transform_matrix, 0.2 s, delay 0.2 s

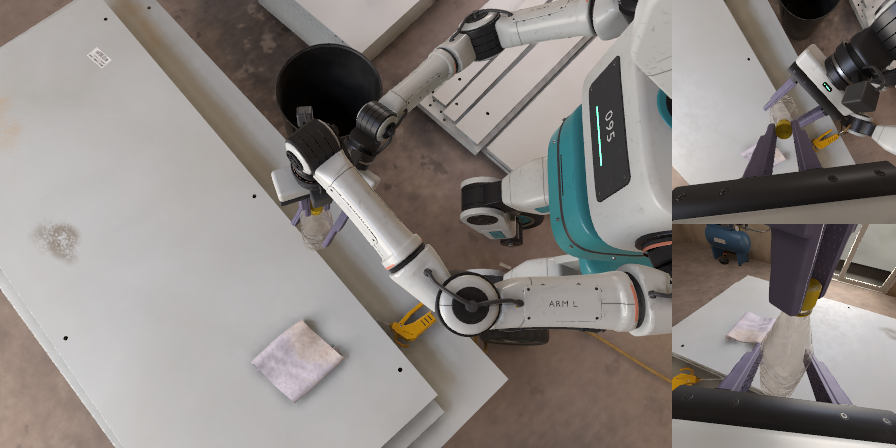R 588 92 749, 42 71 -57, 86 -51 0, 67. L 581 80 871, -1 0 -100, -92 -39 1, 26. Camera 547 399 1827, -1 -29 -96, -100 -7 3
right matrix: 0.291 0.859 0.420 0.588 0.491 -0.511 0.705 0.092 0.821 0.001 -0.571 0.749; gripper: 0.067
left matrix: 0.387 -0.922 -0.009 0.581 -0.922 -0.387 0.001 0.080 -0.005 0.008 -1.000 0.871; gripper: 0.026

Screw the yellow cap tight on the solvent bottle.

right matrix: 0.294 0.860 0.417 0.587 0.494 -0.510 0.704 0.093 0.819 -0.001 -0.574 0.749; gripper: 0.059
left matrix: -0.476 -0.879 0.002 0.581 -0.879 0.476 -0.001 0.079 0.000 -0.002 -1.000 0.870; gripper: 0.000
